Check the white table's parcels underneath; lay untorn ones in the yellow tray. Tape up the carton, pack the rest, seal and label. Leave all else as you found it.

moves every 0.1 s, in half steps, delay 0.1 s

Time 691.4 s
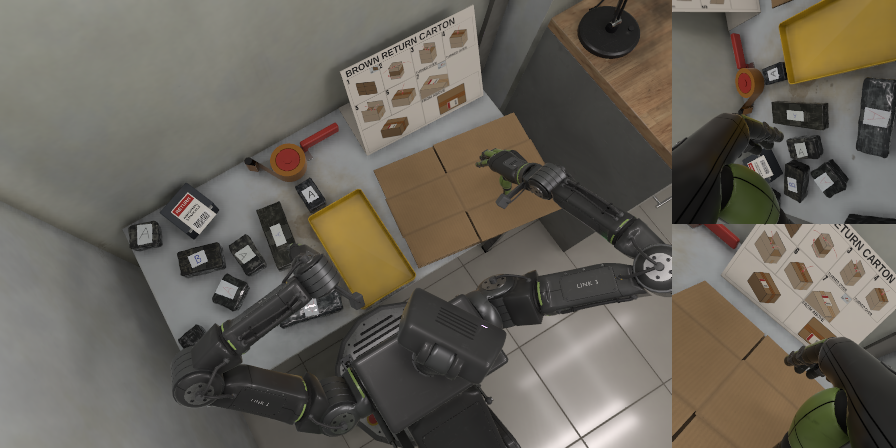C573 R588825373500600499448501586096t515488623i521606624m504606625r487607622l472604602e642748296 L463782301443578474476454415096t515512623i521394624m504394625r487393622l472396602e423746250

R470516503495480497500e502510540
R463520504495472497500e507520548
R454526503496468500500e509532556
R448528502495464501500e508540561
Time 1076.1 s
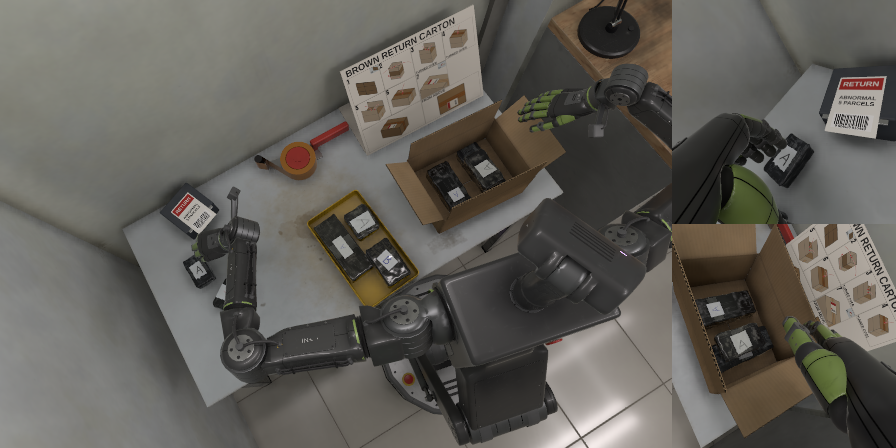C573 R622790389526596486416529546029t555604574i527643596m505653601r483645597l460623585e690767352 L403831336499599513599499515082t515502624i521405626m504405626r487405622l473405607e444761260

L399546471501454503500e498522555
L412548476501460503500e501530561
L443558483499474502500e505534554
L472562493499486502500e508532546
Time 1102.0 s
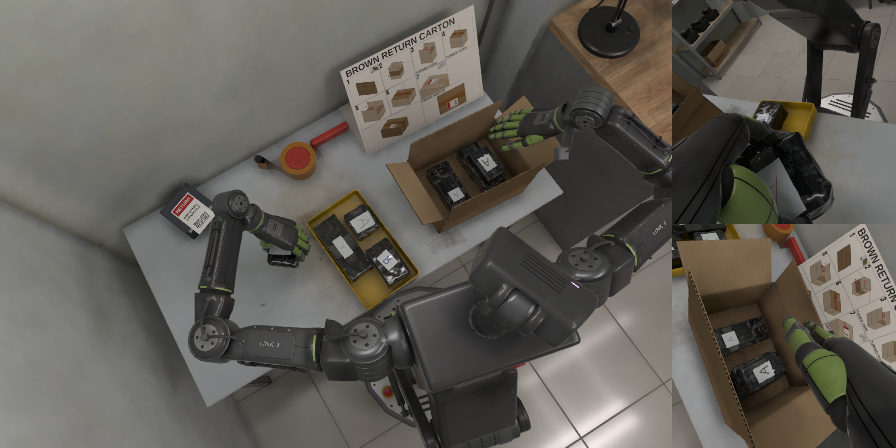C573 R604790378526596486416529546031t555604574i527646595m505653602r483645597l460623585e671767340 L454815327496599487402499520070t515493624i520407626m504410625r487411621l473407608e425768269

L604462548500482500500e510502557
L607468547500482500500
L607472547501482498500
L607472547501482498500m501513498l499501501
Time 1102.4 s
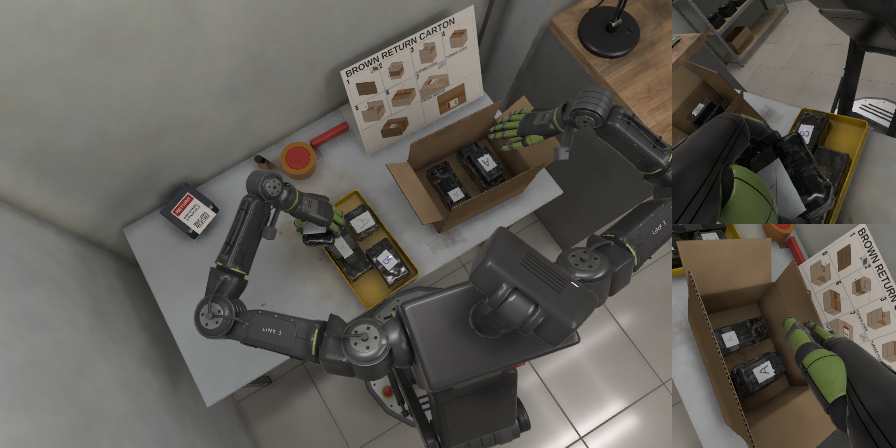C573 R604790378526596486416529546031t555604574i527646595m505653602r483645597l460623585e671768340 L477807338498599486400499507070t515493624i521407626m504410625r487411621l473407608e427769281

L609470548501482498500
L608470550500482500500e537494580
L606474549500482500500l500499500
L606478549503480499500
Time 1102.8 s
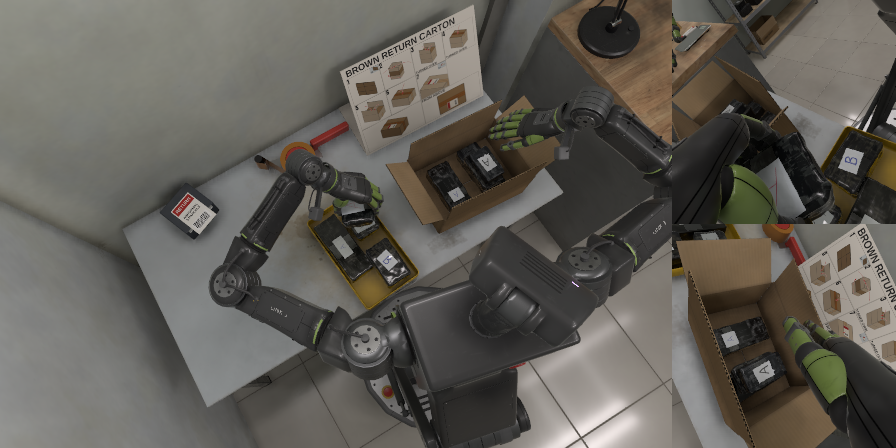C573 R604790378526596486416529546031t555604574i527646595m505653602r483645597l460623585e671767340 L501801349500599485400499493070t515493624i521407626m504410625r487411622l472406608e434770298

L607486547503480499500
L609494548503482499500l500498499
L608500550503482499500e568492573
L608500550502480501500e573488569
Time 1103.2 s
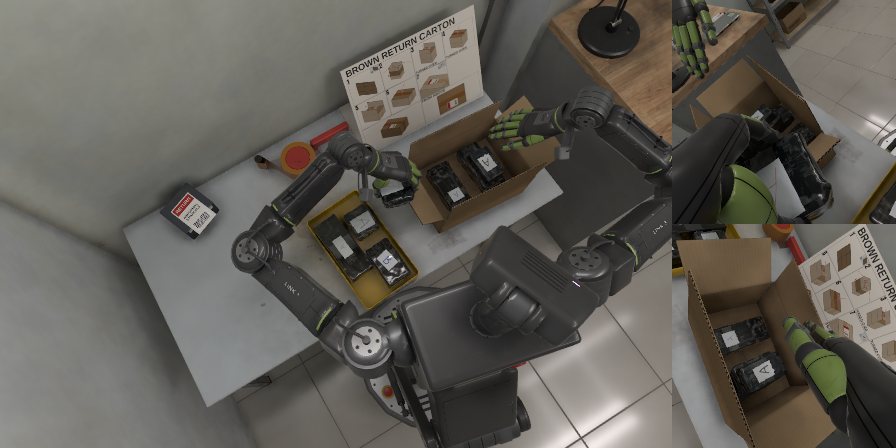C573 R604790378526596486416529546031t555604574i527646595m505653602r483645597l460623585e671767340 L525798360502599486402499480070t514493624i521407626m504410625r488410621l472404607e446770315

L608500550502480501500e579490563
L608500550503482499500e585492557
L606502549503482499500e586488551
L598502546503482499500t502463494r500507500l500499500
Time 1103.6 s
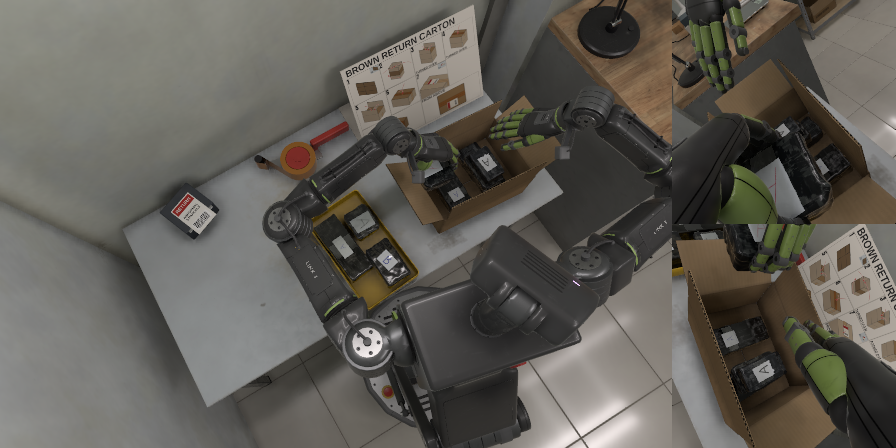C573 R604790378525596486416529546031t555604574i527646595m505653602r483645597l460623585e671767340 L549799371504599486406499466070t514493624i521407626m504410625r488410621l472403606e463767329

L576500536503486499500
L551498523503490499500
L522500513m500513499l500502501
Ri501500500
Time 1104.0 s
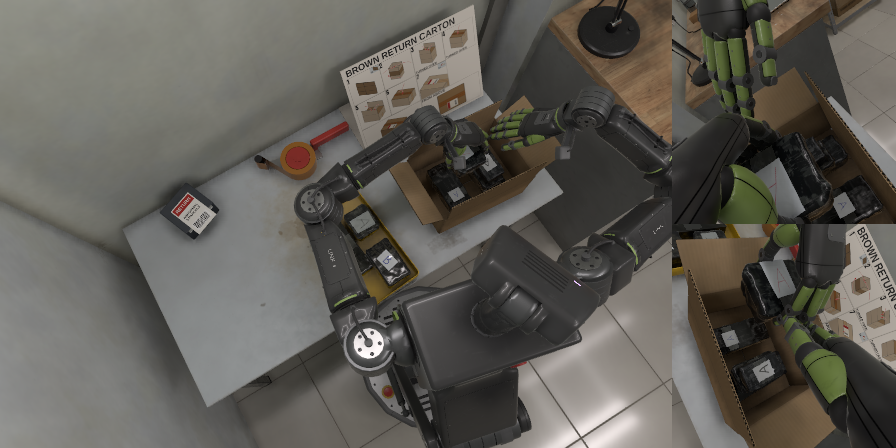C573 R605790378525596486416529546030t555604574i526644596m505653602r483645597l460623585e671768340 L566799380505599487410499456070t514493624i521407626m504410625r487410621l472403606e478765337

L499496497501500498500l500502501
hold
Ri502501498 L499502497
L501524498
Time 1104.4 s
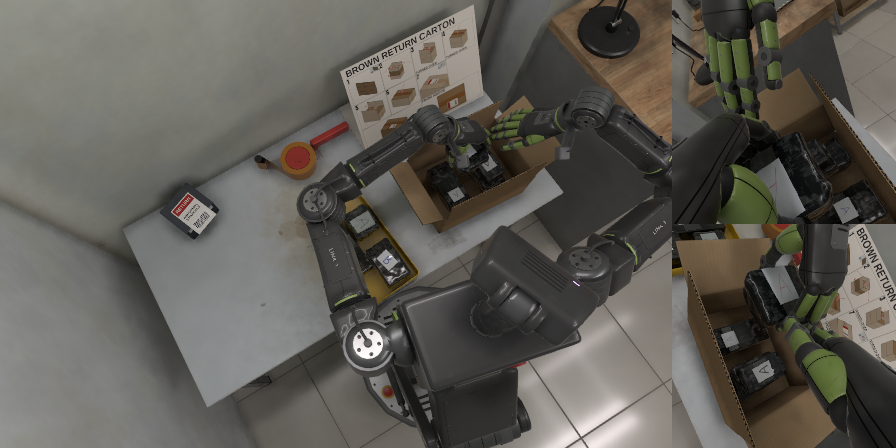C573 R604790378525596486416529546029t555604574i526643598m505653602r483645597l460623585e671768340 L567799380506599487411500455070t514493624i521407626m504410625r487410621l472405607e479765337

L499550497
L497574498
Ri500502497 L496590500
L498598499e509548489
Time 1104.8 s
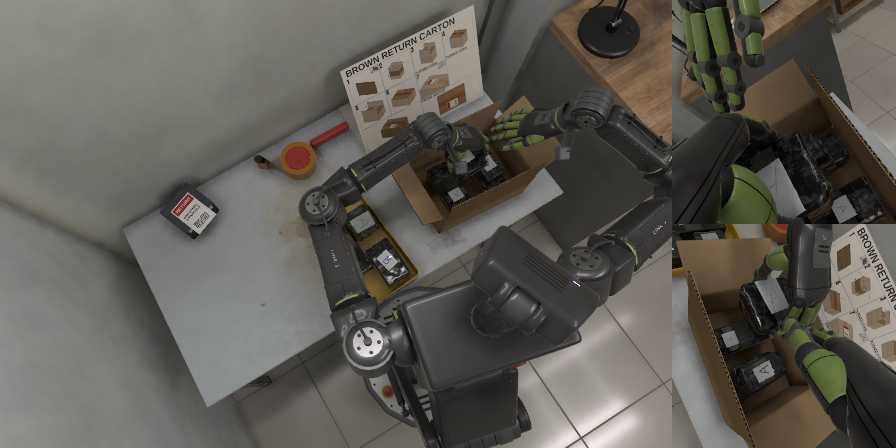C573 R604790378525596486416529546028t555604574i527641600m505653602r483645597l460623585e671768340 L568810380506599487410500456070t514493624i521407626m504410625r487410621l472405607e480771336

L499598497502502501500t503463493l500502501e512546488
L499596497e514548488
L499594497e515550486
L499580497e517544487
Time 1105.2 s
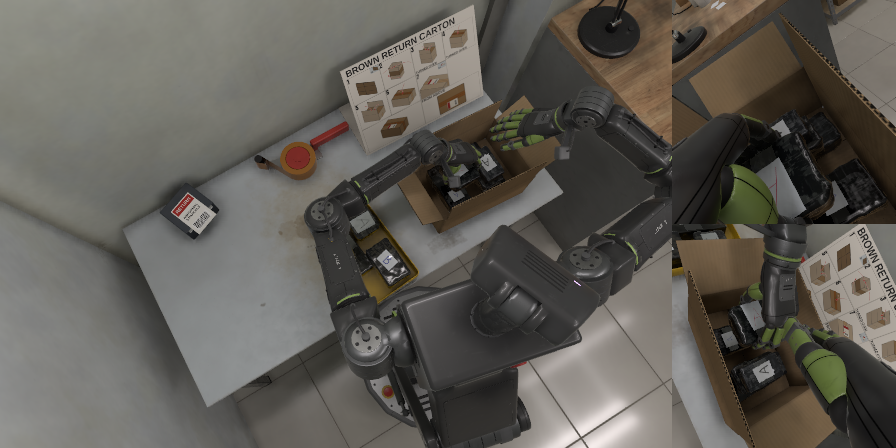C573 R604790378525596486416529546028t555604574i527641600m505653602r483645597l460623585e671767340 L568832381505599487410499456070t516493624i521407626m504410625r487411622l472405607e482782333

L499566497e516534489
L499546497t500463493e513522494
L498528496e509514496
L498512496e506508497
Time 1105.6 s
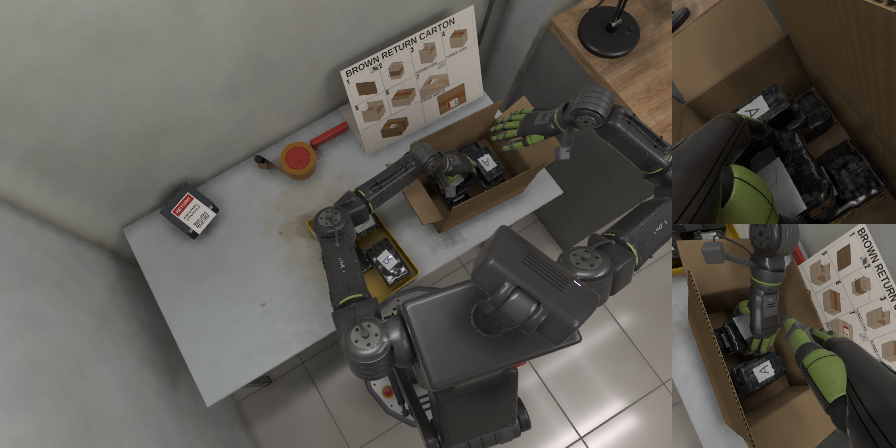C573 R604790378525596486416529546028t555604574i527641600m505653602r483645597l460623585e671767340 L568848381505599487410499456070t517493624i521407626m504410625r487411622l472406607e485790331

Le504502500
hold
Lt499463493
L498496499
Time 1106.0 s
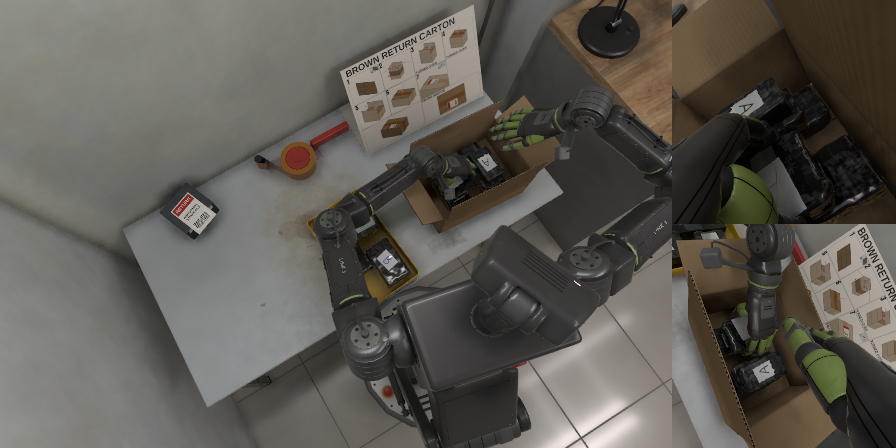C573 R604790378525596486416529546028t555604574i527641600m505653602r483645597l460623585e671767340 L568850381505599487410499456070t516493624i521407626m504410625r487411622l472406607e485791330

hold
Lt499481499i500507501m500507500r500503500
Lt501500500i500500501m500501500r500501500l500501500
Lt500502500i500498500m500498500r500498500l500498499
Lt500503500i500496500m500496500r500495500l500497499
Lt499512500i500491499m500489500r500490500l500491496
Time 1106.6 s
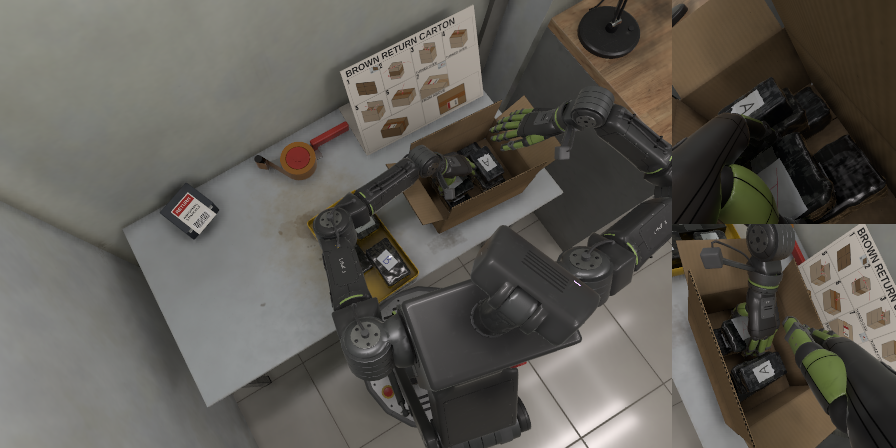C573 R604790378525596486416529546028t555604574i527641600m505653602r483645597l460623585e671767340 L568850381505599487410499456075t517496624i521405626m504409626r487410622l473407608e485791330

Lt499516499i500490498m500489500r500490500l500491496
Lt499511499m500494499r500493500l499494497
Lt499502500i500499500l499499500
L499488497t500497501i500504501m500501500
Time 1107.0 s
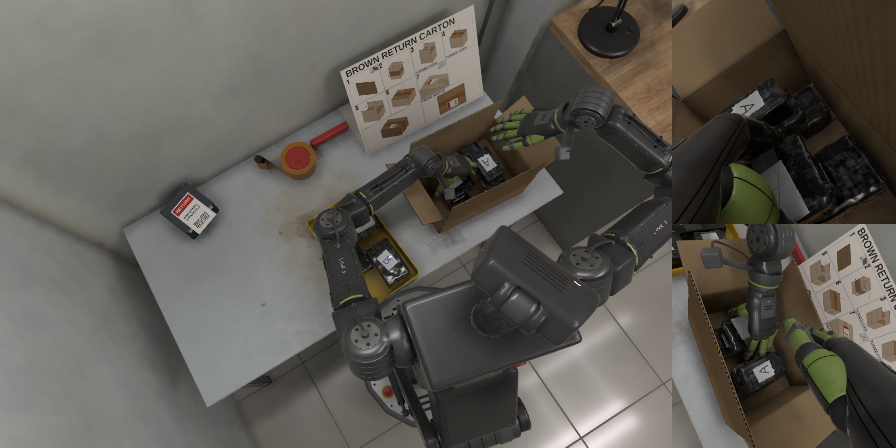C573 R604790378525596486416529546028t555604574i527641600m505653602r483645597l460623585e671767340 L568849381505599488410499456096t515511623i521394624m504398626r487399622l473398604e485791330

L499468497t500497501
L498438499
L498410499
L499392497e487444518
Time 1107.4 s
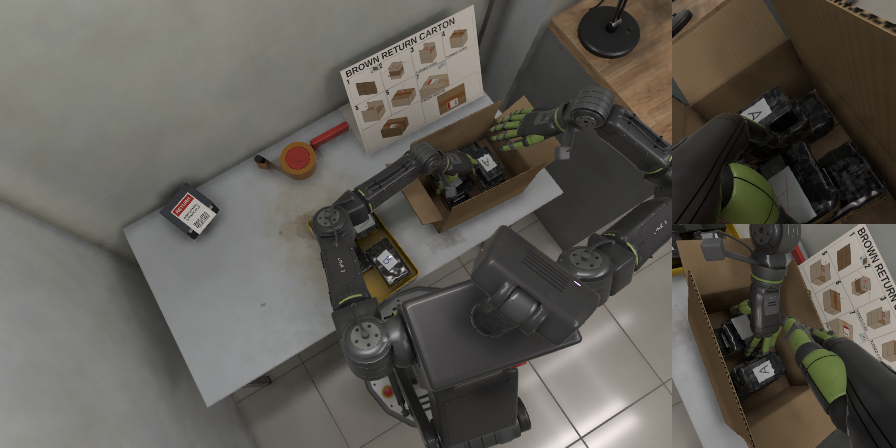C573 R604790378525596486416529546028t555604574i527641600m505653602r483645597l460623585e671767340 L568843381505599488410499456093t515508624i520402627m504399625r487399622l472399604e483788331

L499386497e489438519
L498386499e493440517
L498388499e498442515
L499388497
